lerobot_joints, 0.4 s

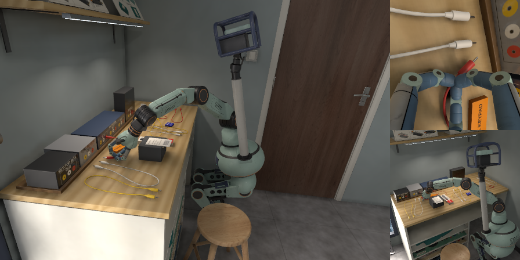R joints -53 43 52 -38 52 112, 554 539 9, 54 15 -83, 62 -73 28, 0, tips 0 -7 134, 7 3 130, -6 5 134. Torso joints 18. Base. Camera 157 1449 569, 4 -92 -39, -99 -7 7
{"j1.pos": -52.9, "j2.pos": 42.8, "j3.pos": 52.0, "j4.pos": -38.4, "j5.pos": 52.3, "j6.pos": 112.0, "grip.pos": 0, "thumb_x.pos": 0.0, "thumb_y.pos": -7.2, "thumb_z.pos": 134.2, "index_x.pos": 7.0, "index_y.pos": 3.2, "index_z.pos": 130.0, "middle_x.pos": -5.5, "middle_y.pos": 5.3, "middle_z.pos": 134.3, "t1.pos": 17.9, "forward.pos": 0.0, "left.pos": 0.0, "turn_left.pos": 0.0}

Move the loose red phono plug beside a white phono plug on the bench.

{"j1.pos": -52.9, "j2.pos": 42.8, "j3.pos": 52.0, "j4.pos": -38.3, "j5.pos": 52.3, "j6.pos": 111.9, "grip.pos": 24, "thumb_x.pos": 0.0, "thumb_y.pos": -27.3, "thumb_z.pos": 132.8, "index_x.pos": 21.2, "index_y.pos": 12.2, "index_z.pos": 132.8, "middle_x.pos": -23.5, "middle_y.pos": 12.9, "middle_z.pos": 132.6, "t1.pos": 18.0, "forward.pos": -0.1, "left.pos": 0.0, "turn_left.pos": 0.0}
